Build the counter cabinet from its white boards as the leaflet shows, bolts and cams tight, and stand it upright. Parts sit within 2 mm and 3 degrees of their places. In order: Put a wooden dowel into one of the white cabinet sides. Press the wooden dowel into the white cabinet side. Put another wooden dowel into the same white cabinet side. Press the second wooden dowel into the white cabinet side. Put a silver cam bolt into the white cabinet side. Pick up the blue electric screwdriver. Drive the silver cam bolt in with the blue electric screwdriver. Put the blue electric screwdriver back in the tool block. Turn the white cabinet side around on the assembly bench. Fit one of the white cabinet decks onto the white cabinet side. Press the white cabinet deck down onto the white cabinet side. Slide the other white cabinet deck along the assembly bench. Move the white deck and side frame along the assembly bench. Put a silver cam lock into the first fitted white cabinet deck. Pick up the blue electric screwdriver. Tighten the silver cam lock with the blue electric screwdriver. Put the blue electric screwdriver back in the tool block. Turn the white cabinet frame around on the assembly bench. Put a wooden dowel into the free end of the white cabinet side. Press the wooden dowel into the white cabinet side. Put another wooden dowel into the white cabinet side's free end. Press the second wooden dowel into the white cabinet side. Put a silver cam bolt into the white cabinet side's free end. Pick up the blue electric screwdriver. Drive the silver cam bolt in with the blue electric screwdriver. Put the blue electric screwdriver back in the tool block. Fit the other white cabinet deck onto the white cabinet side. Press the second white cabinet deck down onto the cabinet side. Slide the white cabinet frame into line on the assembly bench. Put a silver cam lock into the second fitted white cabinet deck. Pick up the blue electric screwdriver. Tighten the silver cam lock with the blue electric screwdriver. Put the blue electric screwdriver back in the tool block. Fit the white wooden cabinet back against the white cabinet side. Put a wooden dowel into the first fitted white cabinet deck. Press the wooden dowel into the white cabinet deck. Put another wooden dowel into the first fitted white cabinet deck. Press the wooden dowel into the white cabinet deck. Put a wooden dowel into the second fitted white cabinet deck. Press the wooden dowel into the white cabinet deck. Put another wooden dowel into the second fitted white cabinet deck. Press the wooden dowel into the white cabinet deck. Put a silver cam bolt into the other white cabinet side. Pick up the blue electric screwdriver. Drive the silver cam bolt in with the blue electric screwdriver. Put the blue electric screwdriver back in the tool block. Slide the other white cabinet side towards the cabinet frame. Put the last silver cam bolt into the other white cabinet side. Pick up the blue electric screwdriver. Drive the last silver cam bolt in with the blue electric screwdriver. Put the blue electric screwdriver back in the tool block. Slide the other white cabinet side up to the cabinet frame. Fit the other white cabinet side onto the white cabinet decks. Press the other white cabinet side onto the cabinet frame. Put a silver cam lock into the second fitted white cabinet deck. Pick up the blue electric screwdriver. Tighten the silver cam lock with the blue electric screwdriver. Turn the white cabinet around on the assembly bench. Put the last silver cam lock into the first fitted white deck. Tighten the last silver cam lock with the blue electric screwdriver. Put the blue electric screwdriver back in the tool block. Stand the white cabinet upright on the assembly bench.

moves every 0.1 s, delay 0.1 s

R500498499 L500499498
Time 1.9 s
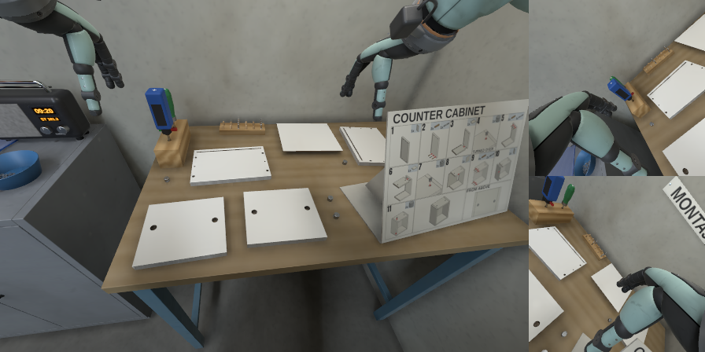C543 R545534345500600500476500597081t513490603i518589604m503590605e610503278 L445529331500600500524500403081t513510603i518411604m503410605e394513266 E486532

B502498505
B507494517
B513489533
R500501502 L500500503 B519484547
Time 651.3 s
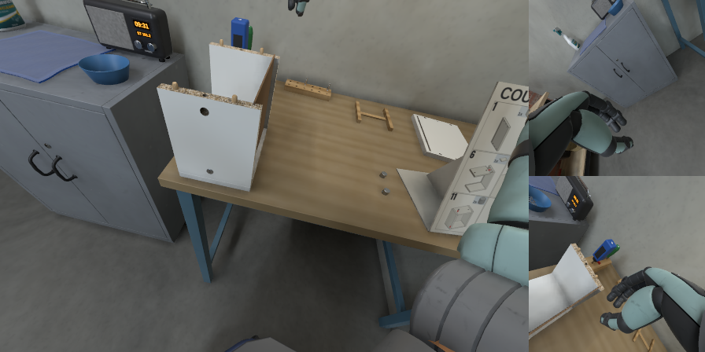C548 R518511360500600499501501600017t513524605i520554605m506554605e581496309 L327574208500600499517499402016t512475605i520446605m505446605e396505173 E470535

R528489530501528499500
R528490530501528499500
R527491529501528499500
R526493528501528499500
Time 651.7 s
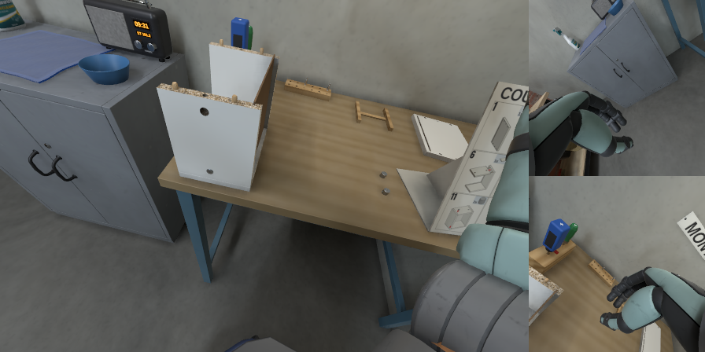C548 R530506373500600498542501591017t513524605i520554605m506554605e574493310 L327574208500600499517499402016t512475605i520446605m505446605e396505173 E470535

R524496525500528499500
R521500522500527499500
R515504515501522499500
R509506508501516499500
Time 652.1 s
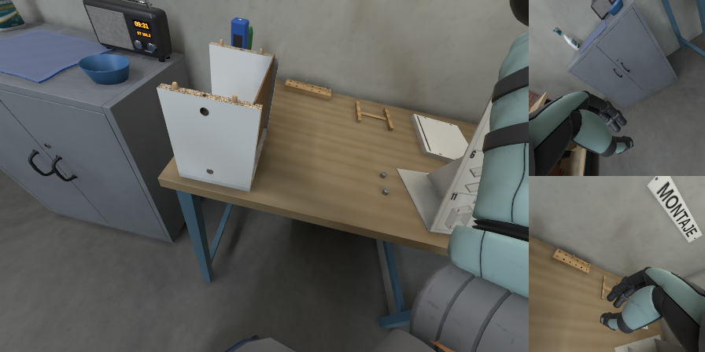C548 R538506383500600498573501568017t513524605i520554605m506554605e563492312 L327574208500600498517499402016t512475605i520446605m505446605e396505173 E470535

R505504503501509499500
hold
hold
hold
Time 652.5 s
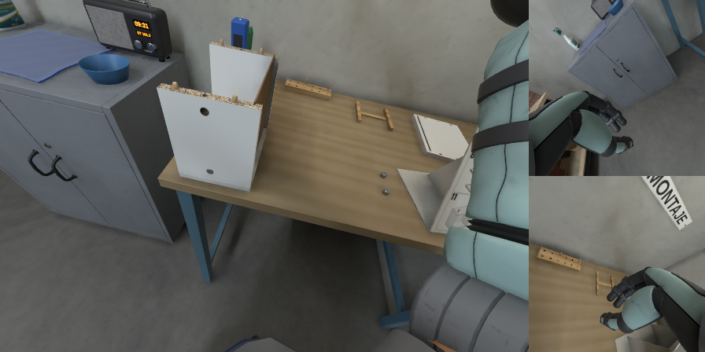C548 R539507384501600499578500562017t513524605i520554605m506554605e561492312 L327574208500600499517499402016t512475605i520446605m505446605e396505173 E470535

hold
hold
R502500498
hold
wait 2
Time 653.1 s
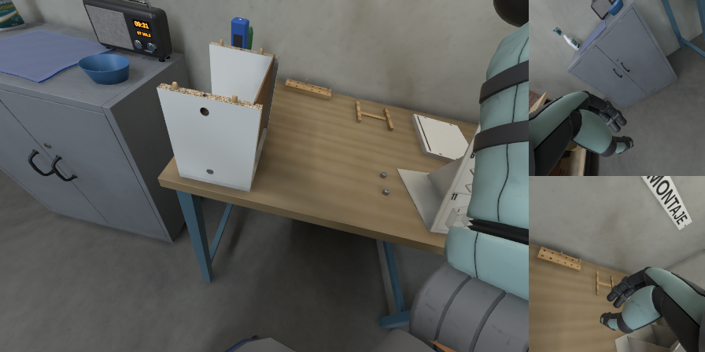C548 R539508383501600499578500562017t513524605i520554605m506554605e561492312 L327574208500600499517499402016t512475605i520446605m505446605e396505173 E470535

hold
B506495496
B516487490
B526479484
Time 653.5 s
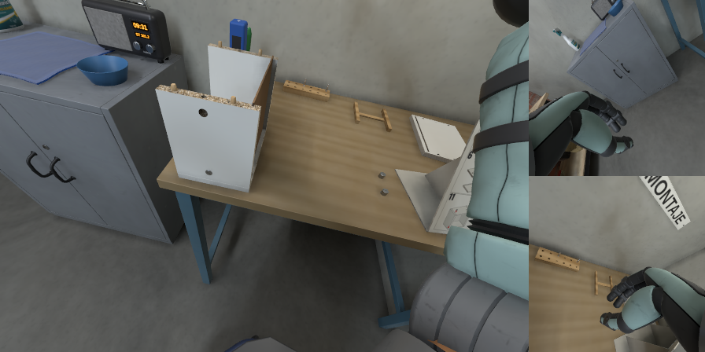C548 R539507384501600500578499562017t513524605i520554605m506554605e561492315 L327575208500600499517499402016t512475605i520446605m505446605e396506176 E470535

B534471478
B541465474
B546462471
B546461470
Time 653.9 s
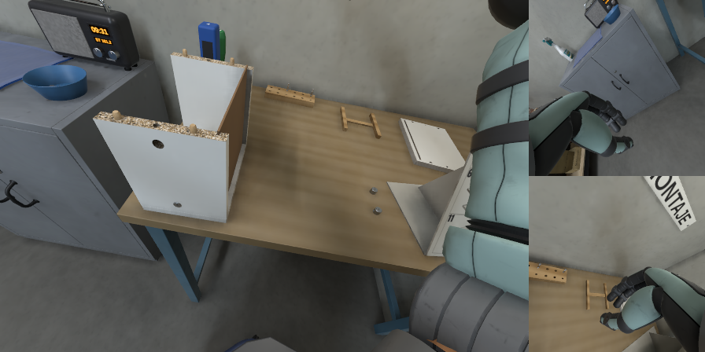C548 R540508384501600499578500562017t513524605i520554605m506554605e561492312 L327574208500600498517498402016t512475605i520446605m505446605e396505173 E470535

B544462471
B540466474
R502497496 B534472478
B525479484
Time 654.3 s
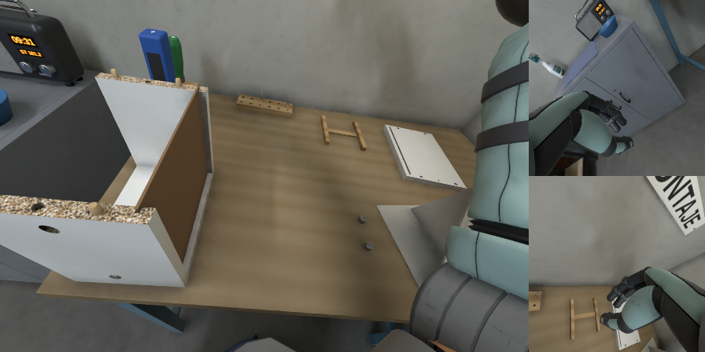C548 R539508383501600499578500562017t513524605i520554605m506554605e561491311 L327573207500600498517498402016t512475605i520446605m505446605e395505172 E470535

R499497495500500500500 B515488490
hold
hold
hold
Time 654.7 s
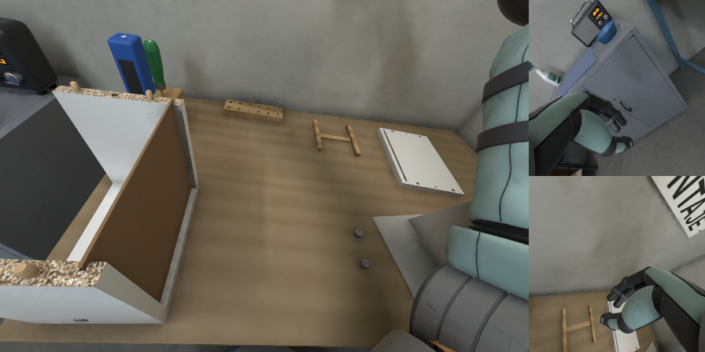C548 R539507383501600499578500562017t513524605i520554605m506554605e561491311 L327574207500600498517499402016t512475605i520446605m505446605e396505172 E470535

hold
hold
hold
hold
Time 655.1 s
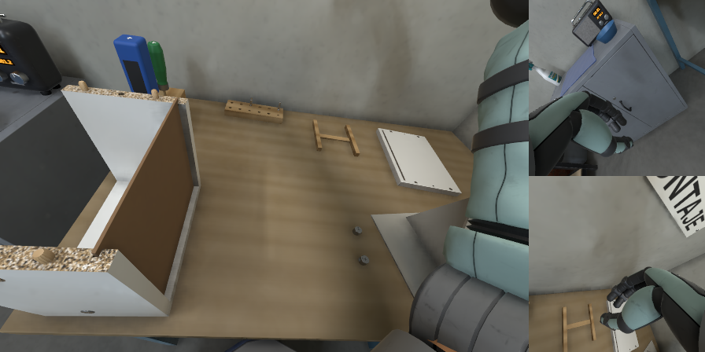C548 R539508384501600498578500562017t513524605i520554605m506554605e561492312 L327574208500600498517498402016t512475605i520446605m505446605e396505173 E470535

R502497497
hold
hold
Ri500501501
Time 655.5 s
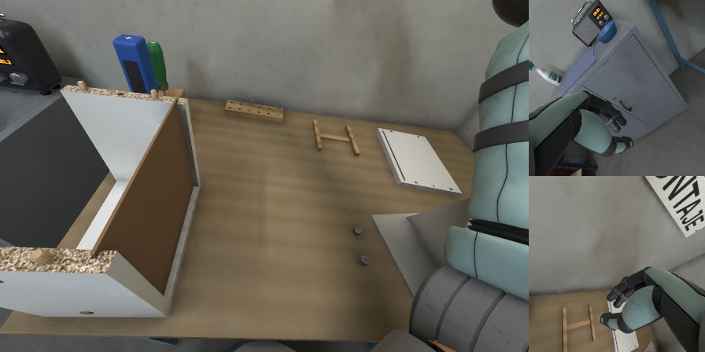C548 R539508384501600499578500562017t513524605i520554605m506554605e561492312 L327574208500600499517499402016t512475605i520446605m505446605e396505173 E470535

Rt500494501i499508502m499495497
Rt500482501i498520502m499485484
Rt500471500i494529499m499484471
Rt500470498i495527497m499490465
